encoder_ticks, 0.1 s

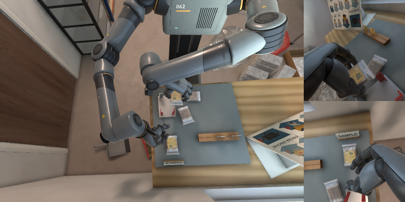R joints 60 46 -40 64 -91 91 -121, 608 -104 133, -50 63 -60, 65 -19 -74, 25, tips 17 26 123, 25 68 125, 6 67 125, -13 40 66. L joints 109 17 -93 76 -82 110 -18, 454 -62 137, 8 2 -100, -7 -100 -2, 48, tips 17 -13 124, 26 -78 125, 6 -76 125, -17 -97 121. Torso joints 560. Base. Camera 713 -107 786, -34 -9 -94, -8 99 -7
2733,2574,1588,2780,1009,3081,671,25,17,26,123,25,68,125,6,67,125,-13,40,66,3291,2239,988,2910,1112,3302,1844,48,17,-13,124,26,-78,125,6,-76,125,-17,-97,121,560,0,0,2048

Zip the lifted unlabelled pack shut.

2730,2576,1587,2790,991,3054,654,26,17,26,123,26,68,125,6,68,125,-13,40,66,3308,2217,947,2882,1178,3286,1897,33,19,-32,122,25,-66,123,6,-69,123,-17,-97,121,561,0,0,2048
